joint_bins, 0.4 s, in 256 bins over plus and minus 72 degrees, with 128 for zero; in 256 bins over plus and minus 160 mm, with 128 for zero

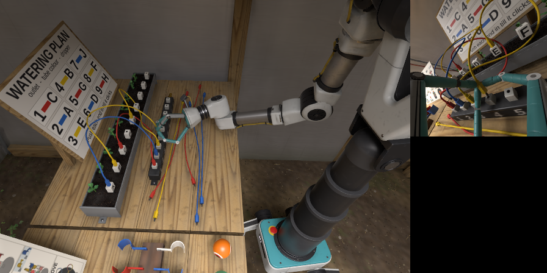R joints -5 6 18 71 -69 37 -132, 609 -317 81, 95 26 -17, -7 -34 -94, 8, tips 0 -10 165, 12 8 168, -7 2 165. Torso joints 528. Base. Camera 473 331 786, -8 -65 -76, -99 11 1

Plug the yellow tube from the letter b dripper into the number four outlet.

129 127 129 125 129 129 125 0 128 127 129 129 129 129 127 128 128 128 128 128 128
